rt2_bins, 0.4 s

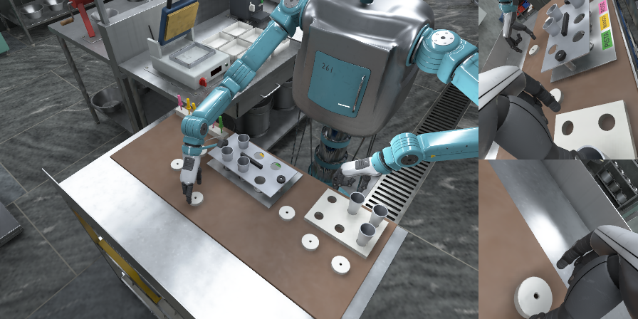R 649 -196 915, 0 0 -100, 92 39 0, 46, tips 15 5 124, 15 89 125, 6 43 75. L 370 211 989, 1 0 -100, -50 87 0, 40, tips 15 -9 124, 15 -84 125, 6 -44 74. Base. Camera 1057 378 1798, -51 -45 -73, -65 76 -2

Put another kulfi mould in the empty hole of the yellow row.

0 128 128 128 128 128 128 133 128 128 128 128 128 128 128 128 128 121 150 126 128 128 128 148 128 128 128 128 128 128 128 128 128 128 128 128
